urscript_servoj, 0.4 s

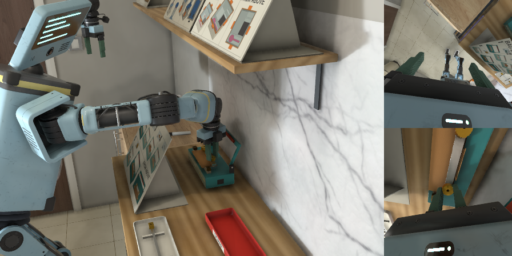R joints 125 48 -119 75 -76 73 114, 579 -393 96, 0 1 -100, 100 -3 0, 24. L joints 148 34 -85 86 -60 115 -120, 451 192 455, 0 0 -100, 0 -100 0, 110. Torso joints 437. Base. Camera -401 -1426 799, 60 70 -38, 74 -67 -5
servoj([2.1785, 0.8394, -2.0704, 1.3053, -1.3331, 1.2737, 1.9934]) # right
rq_move(199) # right
servoj([2.5845, 0.6004, -1.4853, 1.5087, -1.0556, 2.0043, -2.0948]) # left
rq_move(0) # left
set_torso([0.437])
set_base([0.000, 0.000, 0.0000])

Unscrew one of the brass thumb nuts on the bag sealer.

servoj([2.1532, 0.8487, -2.0253, 1.3086, -1.3593, 1.2923, 1.0409]) # right
rq_move(254) # right
servoj([2.5844, 0.6015, -1.4850, 1.5105, -1.0551, 2.0042, -2.0940]) # left
set_base([0.000, 0.000, -0.0001])
